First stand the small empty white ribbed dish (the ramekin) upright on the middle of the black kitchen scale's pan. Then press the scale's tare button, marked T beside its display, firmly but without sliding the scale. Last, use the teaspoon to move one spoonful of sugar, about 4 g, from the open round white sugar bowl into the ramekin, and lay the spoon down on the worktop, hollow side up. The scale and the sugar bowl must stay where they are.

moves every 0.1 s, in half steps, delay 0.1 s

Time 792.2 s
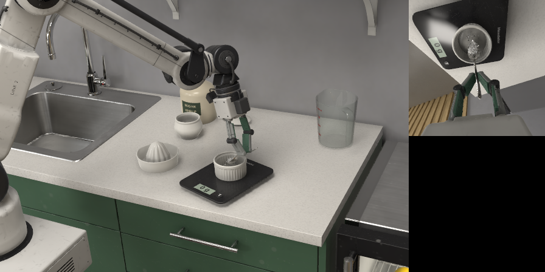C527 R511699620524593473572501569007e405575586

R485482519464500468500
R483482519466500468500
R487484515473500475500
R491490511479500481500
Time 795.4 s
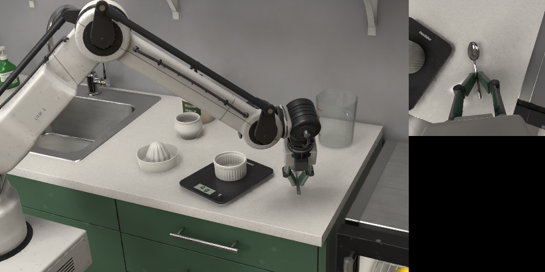C527 R545721609501591542600500498007e441599570

R500520500
hold
hold
R500500500
hold
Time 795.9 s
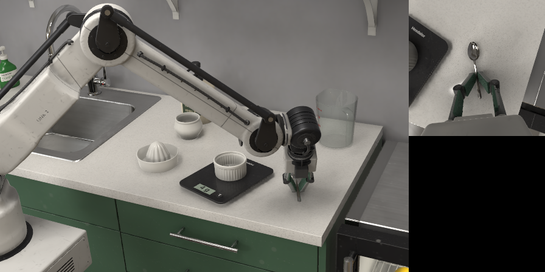C527 R545724609501591542600500498007e442600570

R500500500500500500540
R500500500500500500540
R500500500500500500540
R500500500500500500540
R500500500500500500540
R500500500500500500540
R500500500500500500540
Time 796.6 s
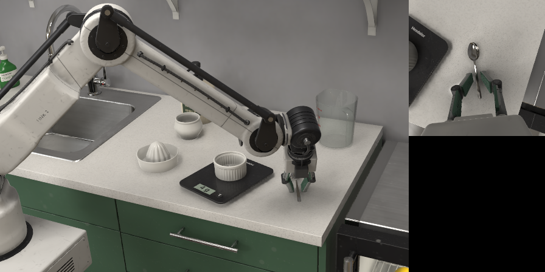C527 R545724609501591542600500498034e442600570

R500500500500500500529
hold
hold
R500498500
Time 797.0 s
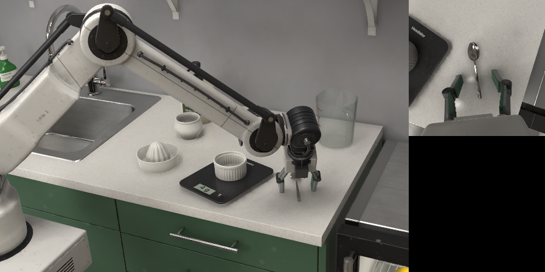C527 R545724609501591542600500498070e442600570

R500484500
R500466500
R494440496
R483420491
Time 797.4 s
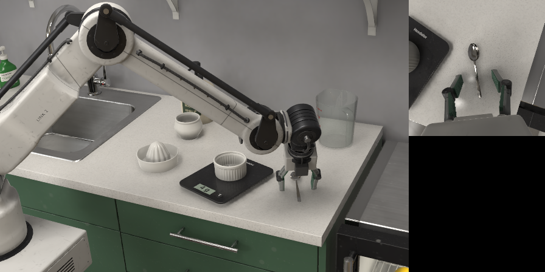C527 R545720609501591542600500498070e440598570

R467410480
R450410469
R442416465
R442424465
